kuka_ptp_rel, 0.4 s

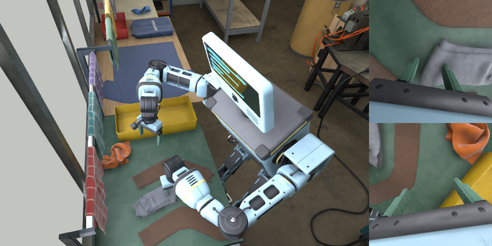R joints 118 65 -77 125 -88 95 -144, 431 -288 145, 9 4 -100, 40 -91 0, 98. L joints 108 6 -89 93 -102 91 -17, 447 -47 20, 0 0 -100, 97 -24 0, 52. Torso joints 367. Base. Camera 714 411 1086, -38 -55 -75, -83 55 2

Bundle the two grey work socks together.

R: PTP_REL {A1 0.02, A2 -0.02, A3 0.01, A4 0.03, A5 0.01, A6 0.02, A7 0.05}
L: PTP_REL {A1 -0.07, A2 -0.12, A3 0.19, A4 -1.18, A5 0.15, A6 -0.33, A7 -1.05}
L: GRIP(34.7)
